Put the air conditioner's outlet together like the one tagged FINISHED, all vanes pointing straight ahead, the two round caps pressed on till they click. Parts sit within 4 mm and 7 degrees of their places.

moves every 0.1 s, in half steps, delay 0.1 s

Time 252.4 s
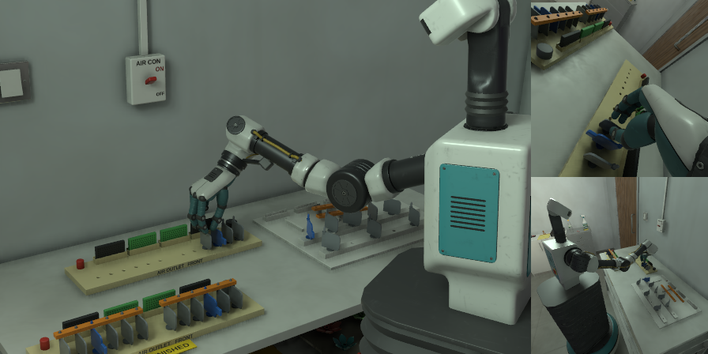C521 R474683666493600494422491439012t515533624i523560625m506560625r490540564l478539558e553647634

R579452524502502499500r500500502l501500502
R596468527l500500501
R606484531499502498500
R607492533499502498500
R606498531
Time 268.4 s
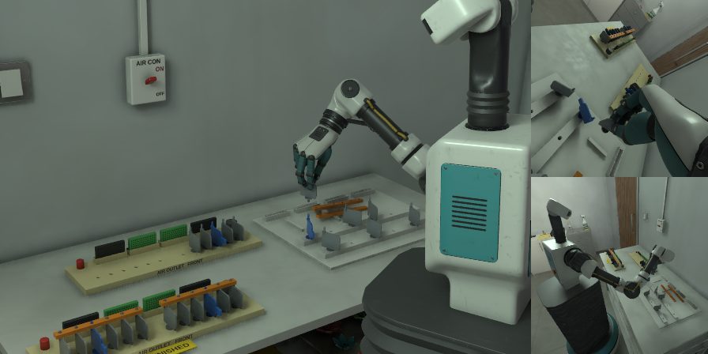C521 R526668690486599505431494428000t515540624i524552626m506554625r490543556l478542550e600654659

R397498448501510502500
R397498448503510501500
R397498446502510499500
R397498446500510500500
R397498448500508500500
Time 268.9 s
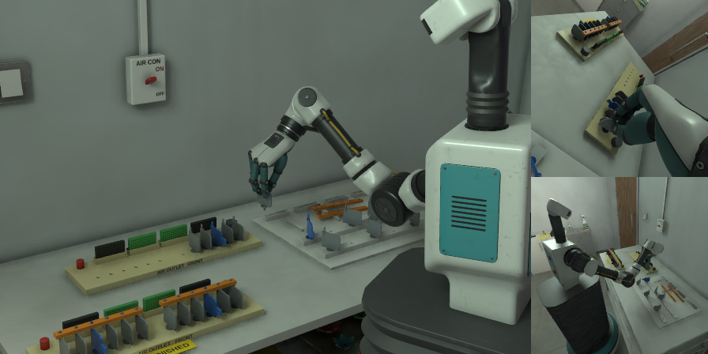C521 R499668676487599507425494434000t515540624i524552626m506554625r490543556l478542550e573658644

R397498448501508502500
R397498448503508501500
R397500448503508501500
R401500450501506502500
R408502452501506502500
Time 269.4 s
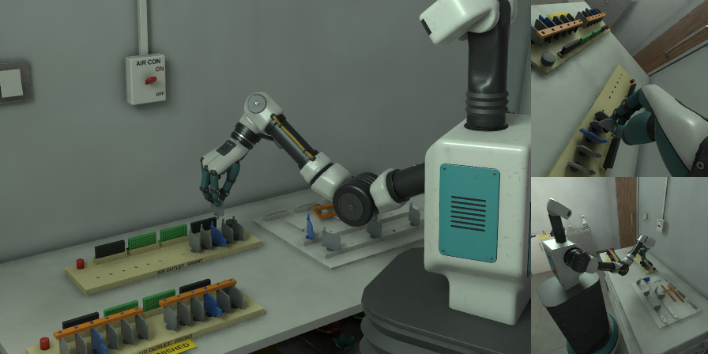C521 R473669663487599507421495439000t515540624i524552626m506554625r490543556l478542550e552651630

R423508460
R442514469502504499500
R465512481
R487504491501502502500
hold
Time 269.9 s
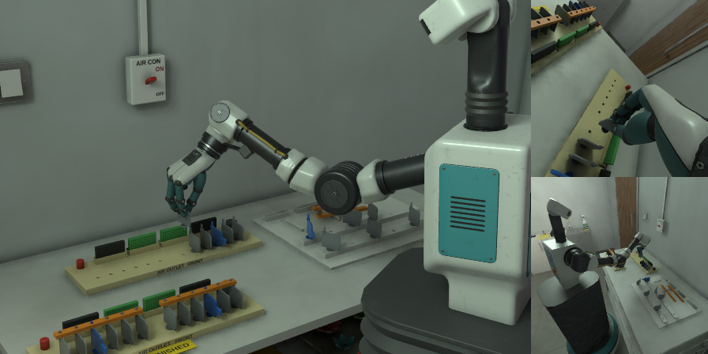C521 R459672656488599508419495441000t515540624i524552626m506554625r490543556l478542550e545643624

R502498499
hold
hold
R501518497501506506500
R501540497501510508500
R503558497501508506500
